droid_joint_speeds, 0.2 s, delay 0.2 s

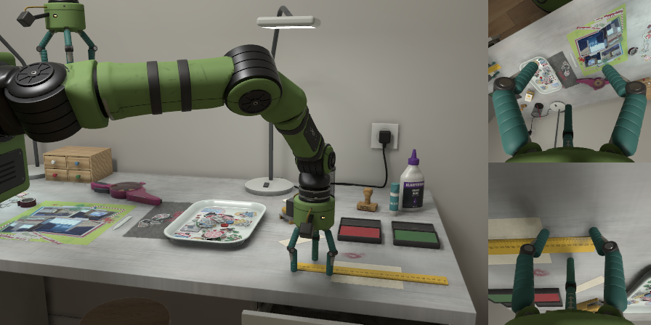R joints -57 106 10 71 120 -50 -45, 361 -603 13, 0 0 -100, -42 91 0, 70. L joints 132 -1 -104 63 134 -97 62, 443 -53 409, 0 0 -100, 0 100 0, 102. Torso joints 687. Camera -603 -613 464, 96 15 -23, 16 -99 -1

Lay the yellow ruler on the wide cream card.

[1.38, -0.19, -0.63, 0.25, -0.47, -0.62, 0.22, 0.28, 0.00, 0.00, 0.00, 0.00, 0.00, 0.00, 0.00, 0.00, 0.000]
